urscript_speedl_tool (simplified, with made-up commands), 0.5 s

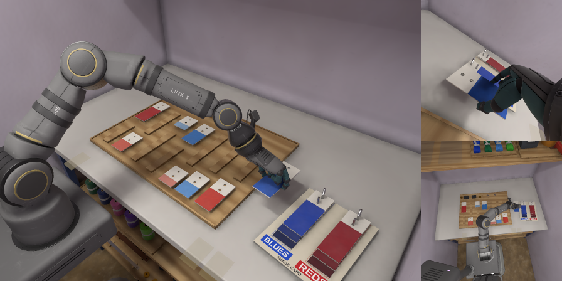R 138 566 552, 18 97 17, 70 -1 -72, 33, tips 13 8 104, 12 69 105, 5 37 53. Base. Camera 651, -2 62 79, 100 4 0

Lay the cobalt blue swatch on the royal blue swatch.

speedl(in_tool([0.027, 0.135, 0.025, -0.01, 0.01, 0.02]), a=5)
rq_move(201)
set_thumb([0.000, 0.000, 0.000])
set_index([0.000, 0.000, 0.000])
set_middle([0.000, 0.000, 0.000])
set_base([0.000, 0.000, 0.000])
